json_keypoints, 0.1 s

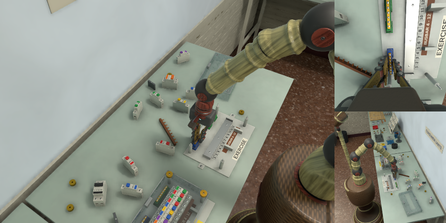R 501 -70 40, 1 0 -100, -98 21 -1, 13. Base. Camera 390 632 975, 23 -63 -74, -94 -34 0
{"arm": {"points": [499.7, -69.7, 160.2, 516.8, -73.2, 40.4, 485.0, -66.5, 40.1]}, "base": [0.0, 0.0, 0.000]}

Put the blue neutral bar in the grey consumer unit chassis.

{"arm": {"points": [499.1, -69.0, 176.6, 509.9, -71.3, 56.7, 490.4, -67.2, 56.5]}, "base": [-0.2, -0.1, 0.000]}
